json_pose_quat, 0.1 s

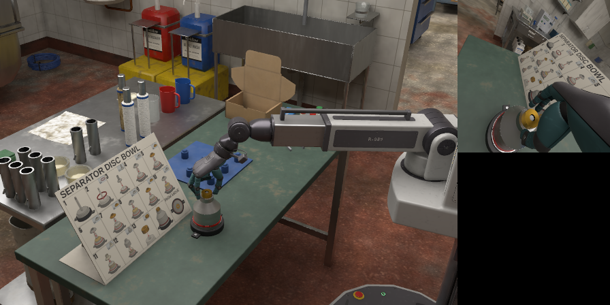R 679 348 135, -1 -1 -100, 76 65 -1, 44, tips 15 18 122, 24 77 123, 6 77 122, -8 31 78, -18 32 70. Base. Camera 96 1568 1077, 33 -80 -51, -92 -39 1
{"arm": {"position": [0.679, 0.348, 0.135], "rotation": [0.002, -0.416, -0.910, 0.004], "gripper": 0.044, "thumb": [0.015, 0.018, 0.122], "index": [0.024, 0.077, 0.123], "middle": [0.006, 0.077, 0.122], "ring": [-0.008, 0.031, 0.078], "little": [-0.018, 0.032, 0.070]}, "base": [0.000, 0.000, 0.000]}

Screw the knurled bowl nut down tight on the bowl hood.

{"arm": {"position": [0.679, 0.347, 0.136], "rotation": [0.002, -0.200, -0.980, -0.001], "little": [-0.018, 0.033, 0.070]}}
